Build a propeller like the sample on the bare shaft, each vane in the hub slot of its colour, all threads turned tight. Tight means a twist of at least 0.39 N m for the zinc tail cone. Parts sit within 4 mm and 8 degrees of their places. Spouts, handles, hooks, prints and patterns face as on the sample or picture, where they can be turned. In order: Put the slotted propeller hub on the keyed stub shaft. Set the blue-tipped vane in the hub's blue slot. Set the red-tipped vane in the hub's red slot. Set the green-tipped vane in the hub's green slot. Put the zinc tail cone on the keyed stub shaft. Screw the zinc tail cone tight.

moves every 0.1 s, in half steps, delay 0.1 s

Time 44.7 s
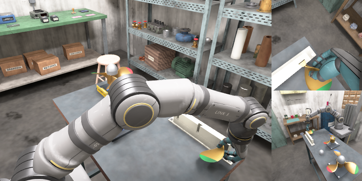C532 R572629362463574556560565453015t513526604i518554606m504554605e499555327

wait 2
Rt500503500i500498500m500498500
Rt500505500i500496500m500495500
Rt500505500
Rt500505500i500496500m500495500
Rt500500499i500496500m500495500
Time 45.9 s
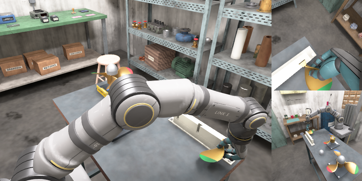C532 R572629362463574556560565453005t513528605i518545606m504545606e499555327

Rt501510497i499496498m500496499
hold
R500496500t501509497i500495497m500495498
R500484500i500495498
R500468500
R500440500
R500420500500498500500
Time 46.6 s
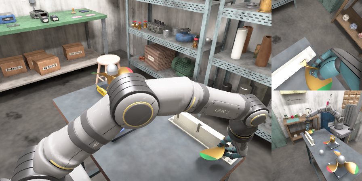C532 R572626362463574556560565453002t513530604i518545605m503545606e499554327

R494408503500488500500
R486412509500472500500
R470432519499444501500
R456454527499418501500
R444472537499396501500
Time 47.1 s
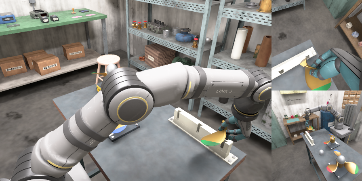C532 R570610364455575549567565463002t513530604i518545605m503545606e496551327

R435480543500384500500
R431484544500380500500
R430484546499380501500
R427484546499380501500
R424484546499378501500
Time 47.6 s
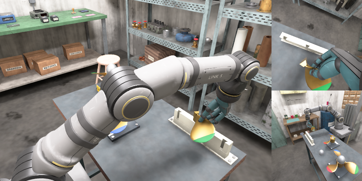C532 R555605371434575497572565525002t513530604i518545605m503545606e496552330

R420484544500376500500t500508498m501494497
R414486544500376500500
R410490546500378500500
R406494545500380500500
R401496546499380499500e460468509
